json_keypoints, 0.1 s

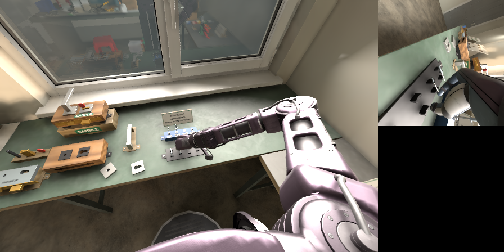R 461 -70 786, 50 -2 -87, 4 100 0, 8, tips 13 24 105, 13 54 105, 6 36 62, -8 33 56, -18 33 50. Base. Head -14 52. Camera 124 -21 1371, 60 -15 -79, -24 -97 0
{"arm": {"points": [401.0, -67.8, 889.4, 460.6, -84.0, 785.5, 461.6, -55.6, 785.6], "thumb": [12.9, 24.3, 104.7], "index": [12.6, 54.4, 105.4], "middle": [5.5, 36.3, 62.3], "ring": [-8.2, 33.4, 55.9], "little": [-18.1, 32.7, 50.0]}, "base": [0.0, 0.0, 0.000], "head": [-0.245, 0.902]}

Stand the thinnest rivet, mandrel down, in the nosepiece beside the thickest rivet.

{"arm": {"points": [397.5, -60.5, 895.0, 457.1, -76.5, 791.1, 458.1, -48.2, 791.2], "thumb": [12.9, 24.5, 104.7], "index": [12.6, 53.9, 105.3], "middle": [5.5, 36.5, 61.9], "ring": [-8.3, 33.3, 55.9], "little": [-17.3, 33.1, 49.7]}, "base": [-0.1, 0.1, 0.000], "head": [-0.243, 0.902]}
